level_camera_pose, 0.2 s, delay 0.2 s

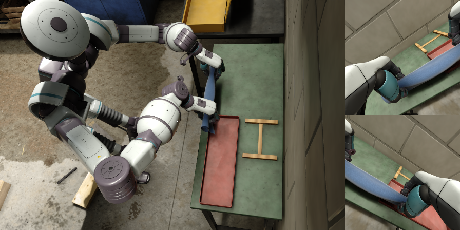R -103 1246 704, -7 100 1, 98 7 -19, 12, tips 21 42 153, 31 74 155, 6 75 154. L -63 1248 942, -7 100 1, -98 -7 18, 11, tips 22 -42 153, 33 -73 155, 6 -74 155. Base. Camera 2190, -18 85 50, 98 21 0
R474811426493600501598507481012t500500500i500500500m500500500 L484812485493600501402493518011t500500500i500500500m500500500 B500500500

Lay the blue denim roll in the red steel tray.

R468811401487599502597513482000t504535485i499476490m501487494 L478811461487599502402487517000t504464485i497523490m500512495
